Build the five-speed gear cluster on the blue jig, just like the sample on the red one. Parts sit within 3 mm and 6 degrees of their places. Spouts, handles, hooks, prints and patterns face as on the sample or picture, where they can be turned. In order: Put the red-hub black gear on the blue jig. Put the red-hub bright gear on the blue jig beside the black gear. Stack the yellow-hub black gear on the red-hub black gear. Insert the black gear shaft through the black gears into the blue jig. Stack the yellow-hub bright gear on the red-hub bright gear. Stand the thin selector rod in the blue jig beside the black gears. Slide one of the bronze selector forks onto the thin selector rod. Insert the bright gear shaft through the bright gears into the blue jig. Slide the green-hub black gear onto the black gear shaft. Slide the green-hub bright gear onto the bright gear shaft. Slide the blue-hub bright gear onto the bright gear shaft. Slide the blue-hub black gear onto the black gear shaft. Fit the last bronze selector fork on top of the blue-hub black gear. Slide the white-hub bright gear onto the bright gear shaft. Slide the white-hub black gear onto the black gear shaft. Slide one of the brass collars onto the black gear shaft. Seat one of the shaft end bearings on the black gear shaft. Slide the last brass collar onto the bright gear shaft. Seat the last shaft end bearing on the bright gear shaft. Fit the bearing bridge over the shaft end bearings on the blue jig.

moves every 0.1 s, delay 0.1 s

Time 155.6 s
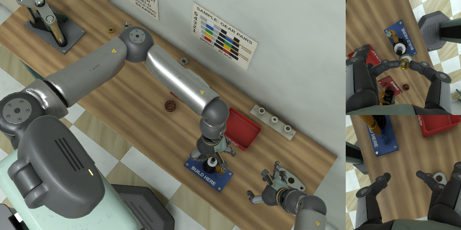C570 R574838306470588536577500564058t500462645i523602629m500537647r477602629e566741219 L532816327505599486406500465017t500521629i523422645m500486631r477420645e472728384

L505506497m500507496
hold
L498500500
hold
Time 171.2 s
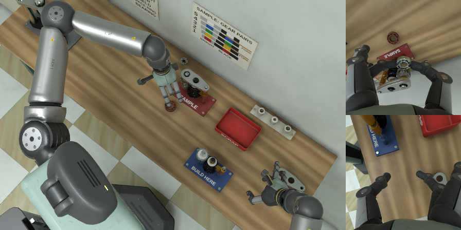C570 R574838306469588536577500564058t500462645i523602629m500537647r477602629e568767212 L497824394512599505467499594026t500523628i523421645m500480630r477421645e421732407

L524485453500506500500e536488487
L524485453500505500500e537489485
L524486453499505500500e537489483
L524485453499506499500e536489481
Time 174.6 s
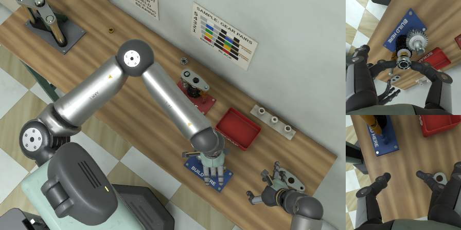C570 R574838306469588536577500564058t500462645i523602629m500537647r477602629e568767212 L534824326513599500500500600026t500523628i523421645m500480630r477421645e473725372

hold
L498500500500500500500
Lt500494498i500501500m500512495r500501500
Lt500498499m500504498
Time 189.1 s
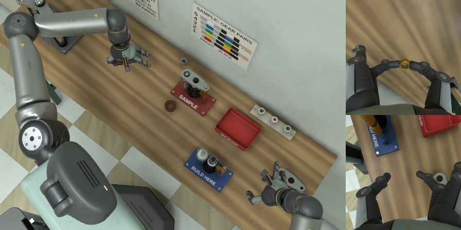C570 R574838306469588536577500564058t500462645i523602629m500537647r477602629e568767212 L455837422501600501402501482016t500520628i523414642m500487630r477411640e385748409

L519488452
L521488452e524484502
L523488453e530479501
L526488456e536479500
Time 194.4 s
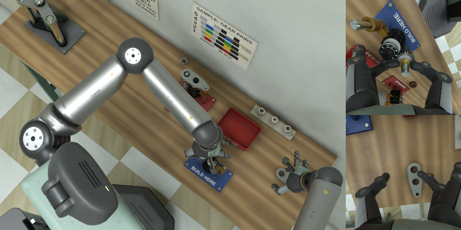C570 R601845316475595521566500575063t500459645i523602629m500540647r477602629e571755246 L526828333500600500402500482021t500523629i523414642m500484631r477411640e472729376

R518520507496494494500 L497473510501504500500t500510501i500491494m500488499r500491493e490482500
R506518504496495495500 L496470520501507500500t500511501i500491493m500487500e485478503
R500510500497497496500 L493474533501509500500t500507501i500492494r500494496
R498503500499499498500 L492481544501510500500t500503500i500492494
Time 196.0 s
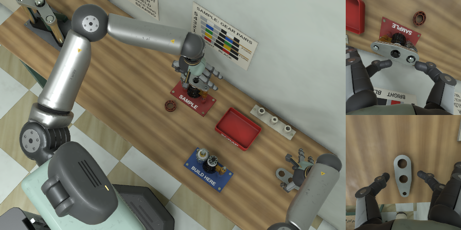C570 R607852317481597515561500579063t500459645i523602629m500540647r477602629e569758257 L516817407503600506407501536046t500533629i523401632m500469630r477397629e442721395

L492512548502511499500e498520511
L492520546502511499500e499524511
L493528540502511499500e502529511
L493535535502510499500e503534511
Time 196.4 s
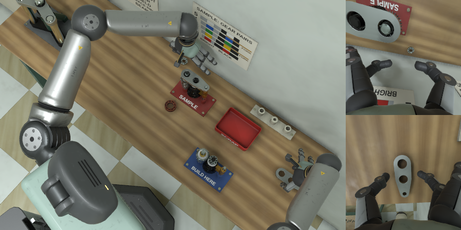C570 R607852317481597514561500579063t500459645i523602629m500540647r477602629e569758257 L513824428505600508414501550046t500533629i523401632m500469630r477397629e440729401

L495542526502510499500e503538510
L495546520502510499500e504538508
L497546512502507499500
L498543507501503499500
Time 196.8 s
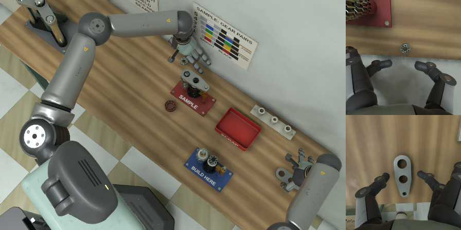C570 R607852318481597514561500579063t500459645i523602629m500540647r477602629e569758257 L511845439508599509422500563046t500533629i523401632m500469630r477397629e440747406

L499533502
L499522500
L499510499
L499502499
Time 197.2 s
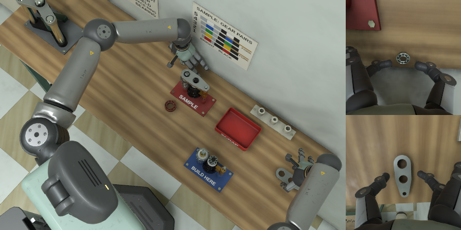C570 R607852318481597514561500579063t500459645i523602629m500540647r477602629e569758257 L511856440508599509423500564046t500533629i523401632m500469630r477397629e442753406

hold
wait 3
L500499498
hold
hold
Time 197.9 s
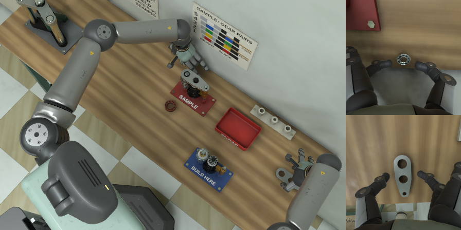C570 R607852318481597514561500579063t500459645i523602629m500540647r477602629e569758257 L511856440508599509423501564046t500533629i523401632m500469630r477397629e442754406

hold
L499506499t500494500i500497497m500503500
L499512499500501500500t500493500m500505500e505515499
L499512499
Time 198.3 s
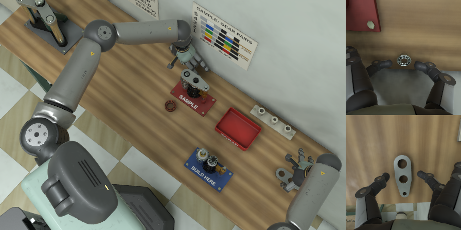C570 R607852317481597514561500579063t500459645i523602629m500540647r477602629e569758257 L511858440508599509423501564042t500531629i523401632m500470630r477397629e442754406

L498508499t500496500m500505500
L498506499t500497500m500505500
Lm500505500
Lt500498500m500505500
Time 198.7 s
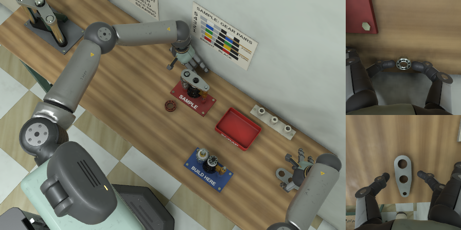C570 R607852317481597515561500579063t500459645i523602629m500540647r477602629e569758257 L511860440509599508423502564032t500526629i523399631m500476630r477397629e442758406

L499504498t500498501m500504501
Lt500501500m500502499
Lt500497499i500501501m500508497r500504503
Lt500493497i500504504m500513494r500506505
Lt500492497i500507506m500513494r500506505
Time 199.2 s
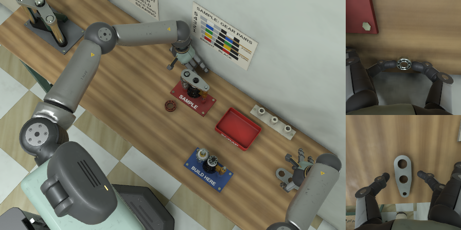C570 R607852317481597514561500579063t500459645i523602629m500540647r477602629e569758257 L512860440509599508423502564028t500525628i523399631m500480630r477400631e442758406

Lt500490497i500509507m500514494r500506505
Li500508507r500506505
L498497499r500507505
L498488499i500508506
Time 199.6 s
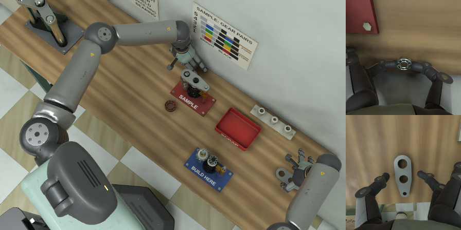C570 R607852317481597515561500579063t500459645i523602629m500540647r477602629e569758257 L512860440510599508423503564026t500524628i523400632m500480630r477405636e442758406

L498474499502502502500i500509507m500515493r500505503
L499461497501504501500r500505503
L500450495501505500500r500506503
L500447494501506500500
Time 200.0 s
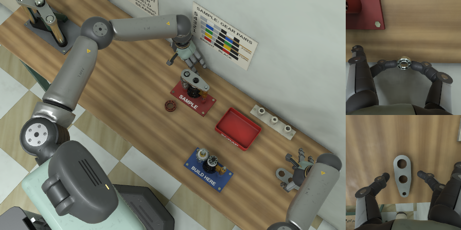C570 R607852318481597514561500579063t500459645i523602629m500540647r477602629e569758257 L512848439509599509426501567026t500524628i523411640m500480630r477413641e440752407

L501446491500507500500r500505502e499470495
L502447488500508501500r500505502e502469492
L505450484500508501500r500505502e505469489
L510451480500507500500
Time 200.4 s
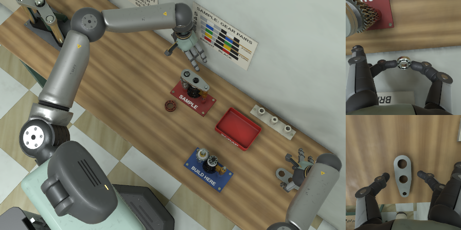C570 R607852318481597514561500579063t500459645i523602629m500540647r477602629e569758257 L512825435510599509434500575026t500524628i523411640m500480630r477420644e437738405

L516455474500507500500
L521463471499507500500
L529472468499507500500e529483479
L535480467500507501500
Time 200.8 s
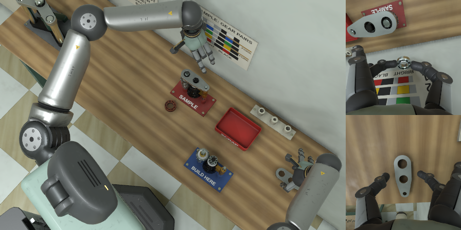C570 R607852317481597514561500579063t500459645i523602629m500540647r477602629e569758257 L521807424511599507442501582026t500524628i523411640m500480630r477422645e440728400

L538487465500508501500
L539493465500507500500
L538497464500507499500
L536499462500508499500
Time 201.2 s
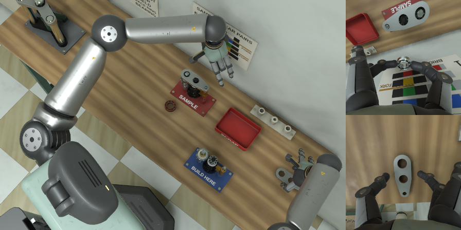C570 R607852317481597514561500579063t500459645i523602629m500540647r477602629e569758257 L538802409511599506452500587026t500524628i523411640m500480630r477422645e455724390

L529500458500508500500
L522500454500507500500e522500477
L510500450500507499500e509492485
L496500449500507499500e498487493
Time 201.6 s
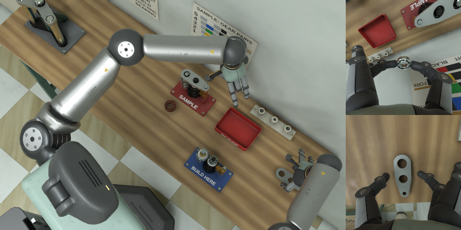C570 R607852317481597515561500579063t500459645i523602629m500540647r477602629e569758257 L550803390511599505462500592026t500524628i523411640m500480630r477422645e467724379

L484500450500507500500e491489501
L476499453500507500500e488492507
L471500455499508500500e486494510
L469501456499508500500e487495508
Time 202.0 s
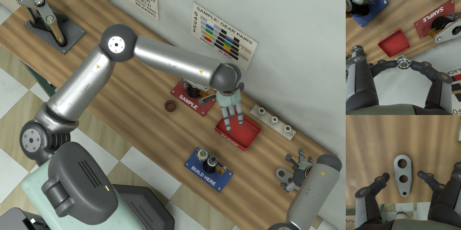C570 R607852317481597515561500579063t500459645i523602629m500540647r477602629e569758257 L543803368512599504472499596026t500524628i523411640m500480630r477422645e463719379

L469503456499507500500e490496506
L469504456499507500500
L473507455500508500500
L477513455500508500500
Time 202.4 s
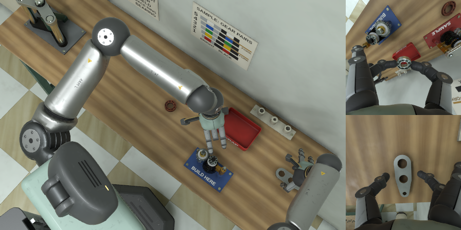C570 R607852317481597515561500579063t500459645i523602629m500540647r477602629e569758257 L531805349513599502483500599026t500524628i523411640m500480630r477422645e458716382

L485521459499507501500
L493526468499507501500
L497526480500507500500
L498521491500507500500e509509497
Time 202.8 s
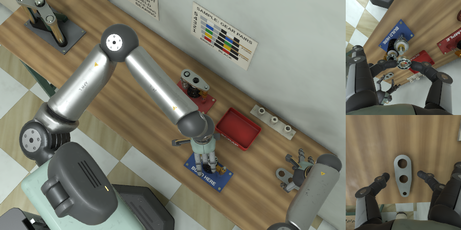C570 R607852317481597515561500579063t500459645i523602629m500540647r477602629e569758257 L526816332512599501496500600026t500524628i523411640m500480630r477422645e464721379

L498510498499505500500
L498502500
hold
hold
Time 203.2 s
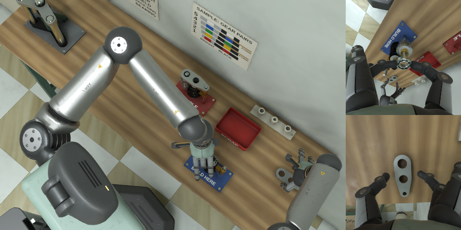C570 R607852317481597515561500579063t500459645i523602629m500540647r477602629e569758257 L525819332512599500500500600026t500524628i523411640m500480630r477422645e465722379

hold
hold
hold
L498500501
hold
